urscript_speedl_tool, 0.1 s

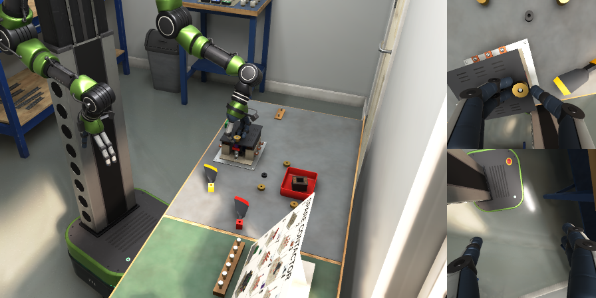R -408 844 1146, 2 100 -4, 77 -4 -64, 126, tips 0 -75 146, 12 74 147, -12 74 147. L 68 869 1288, 4 100 5, -66 6 -75, 29, tips 0 23 145, 12 -23 146, -12 -23 146. Base. Camera 1732, 1 58 81, 100 -2 0

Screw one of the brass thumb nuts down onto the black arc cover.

speedl(in_tool([0.000, 0.000, 0.000, 0.00, 0.00, 0.00]), a=5) # right
rq_move(0) # right
set_thumb([0.000, 0.000, 0.000]) # right
set_index([0.000, 0.000, 0.000]) # right
set_middle([0.000, 0.000, 0.000]) # right
speedl(in_tool([-0.001, -0.001, 0.008, -0.01, -0.12, -2.22]), a=5) # left
rq_move(203) # left
set_thumb([0.000, 0.032, 0.005]) # left
set_index([0.000, -0.015, 0.004]) # left
set_middle([0.000, -0.013, 0.004]) # left
set_base([0.000, 0.000, 0.00])
